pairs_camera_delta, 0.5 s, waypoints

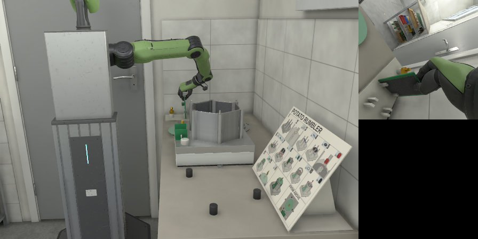R 33 -132 1996, -8 64 77, -100 -7 -5, 0, tips 15 41 124, 24 53 126, 7 54 125, -10 40 60. Base. Camera 1360, -2 -95 -30

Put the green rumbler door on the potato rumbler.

position x=+0 y=-30 z=-9 rotation rx=+0.0 ry=+0.0 rz=+0.1 thumb thumb_x=+10 thumb_y=+51 thumb_z=-40 index index_x=-9 index_y=-30 index_z=-18 middle middle_x=-3 middle_y=-28 middle_z=-20 ring ring_x=+0 ring_y=+1 ring_z=-2 | base forward=+0 left=+0 turn_left=+0.0
